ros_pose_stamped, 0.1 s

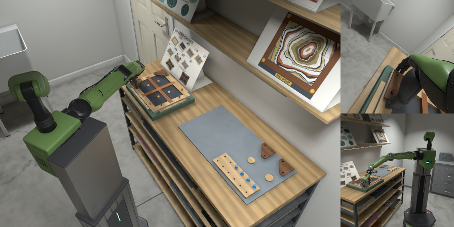R 256 -800 71, 0 -3 -100, 85 -52 1, 82, tips 15 -1 124, 24 96 126, 7 96 125, -10 43 56. Base. Camera -784 422 1294, 38 -61 -70, -87 -48 -6
pose: {position: {x: 0.2564, y: -0.7999, z: 0.0714}, orientation: {x: 0.871, y: 0.490, z: -0.010, w: 0.013}}
gripper: {position: 0.0821}
thumb: {thumb_x: 0.0154, thumb_y: -0.0014, thumb_z: 0.1240}
index: {index_x: 0.0238, index_y: 0.0957, index_z: 0.1256}
middle: {middle_x: 0.0066, middle_y: 0.0957, middle_z: 0.1252}
ring: {ring_x: -0.0098, ring_y: 0.0431, ring_z: 0.0557}
base: {forward: 0.0000, left: 0.0000, turn_left: 0.000}

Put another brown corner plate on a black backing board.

pose: {position: {x: 0.2565, y: -0.8001, z: 0.0714}, orientation: {x: 0.871, y: 0.491, z: -0.010, w: 0.013}}
gripper: {position: 0.0889}
thumb: {thumb_x: 0.0154, thumb_y: -0.0059, thumb_z: 0.1240}
index: {index_x: 0.0238, index_y: 0.1001, index_z: 0.1255}
middle: {middle_x: 0.0066, middle_y: 0.1001, middle_z: 0.1252}
ring: {ring_x: -0.0098, ring_y: 0.0426, ring_z: 0.0567}
